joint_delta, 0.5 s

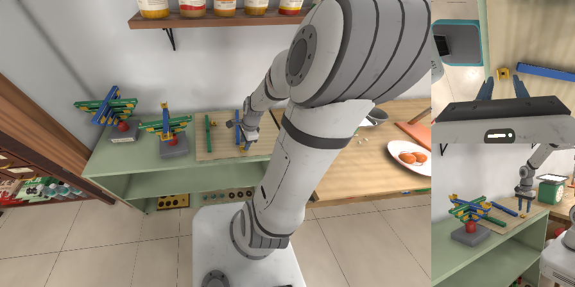R joints 7 8 133 0 39 77, 414 -45 62, 1 0 -100, 100 10 1, 42. Torso joints 385. Base. Camera -1 142 610, 62 -7 -78, -11 -99 0

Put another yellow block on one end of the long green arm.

R499523511500465501500 B500500500
